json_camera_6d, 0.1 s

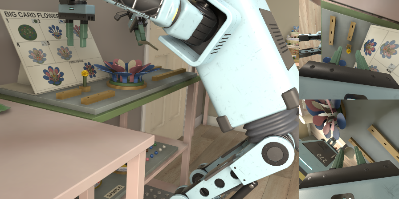R -35 -264 1440, 23 94 -27, -34 34 88, 33. L -237 -184 1050, -5 97 25, -89 -16 43, 42. Base. Camera 1085, 5 -97 -25
{"right": {"position": [-0.035, -0.264, 1.440], "rotation": [-0.913, 0.110, -0.393, -0.338, 0.336, 0.879], "gripper": 0.033}, "left": {"position": [-0.237, -0.184, 1.050], "rotation": [-0.454, 0.201, -0.868, -0.889, -0.159, 0.429], "gripper": 0.042}, "base": [0.000, 0.000, 0.000]}

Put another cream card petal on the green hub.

{"right": {"position": [-0.041, -0.263, 1.407], "rotation": [-0.855, 0.029, -0.518, -0.473, 0.367, 0.801], "gripper": 0.030}, "left": {"position": [-0.237, -0.184, 1.050], "rotation": [-0.454, 0.201, -0.868, -0.889, -0.158, 0.429], "gripper": 0.042}, "base": [0.000, 0.000, 0.000]}
